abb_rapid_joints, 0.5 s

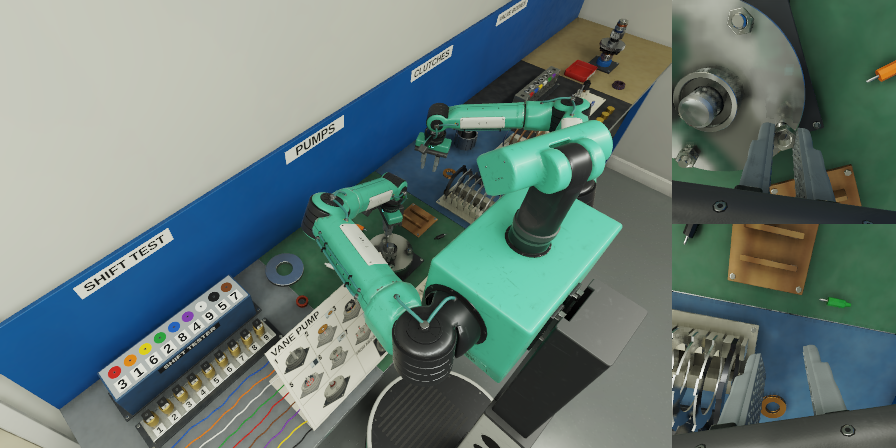R joints 73 67 -86 99 -99 79 -81, 558 -437 199, 0 0 -100, 92 40 0, 32. L joints 83 -14 -118 68 -87 63 146, 516 -185 97, 0 1 -100, 90 -44 -1, 16. Torso joints 836. Base. Camera -68 572 1273, 47 -42 -77, -69 -73 -2
T_ROB_R: MoveAbsJ [72.6,67.3,-86.3,98.8,-98.6,78.7,-81.4], vmax, fine, tool0;
T_ROB_R: g_MoveTo 31.7;
T_ROB_L: MoveAbsJ [82.6,-13.5,-118.4,68.1,-86.8,63.0,146.4], vmax, fine, tool0;
T_ROB_L: g_MoveTo 16.2;
Set_torso [835.9];
Set_base [0.0,0.0,0.0];

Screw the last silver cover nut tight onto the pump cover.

T_ROB_L: MoveAbsJ [82.1,-14.2,-118.9,67.6,-87.3,62.5,151.6], vmax, fine, tool0;
T_ROB_L: g_MoveTo 0.0;
Set_base [0.1,-0.2,0.0];
